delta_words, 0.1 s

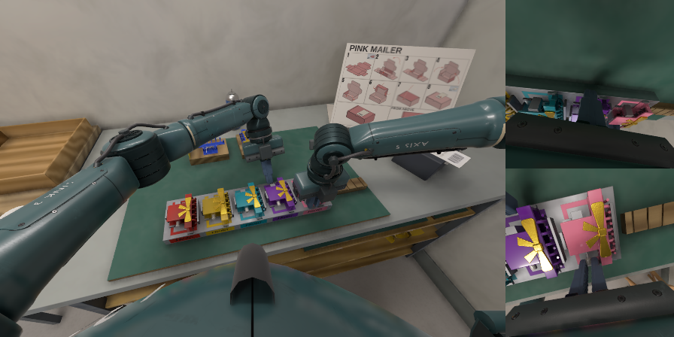R 160 423 287, 8 99 8, 97 -9 23, 8. L 49 430 377, 21 89 -41, 97 -13 23, 0. Base. Head 0 46. Camera 1309, 0 72 70, 100 0 0

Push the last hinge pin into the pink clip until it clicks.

R left 2 down 1 away 12 tipaway 1 close 8 L right 1 down 12 near 3 tipaway 0 B500500500 E500500
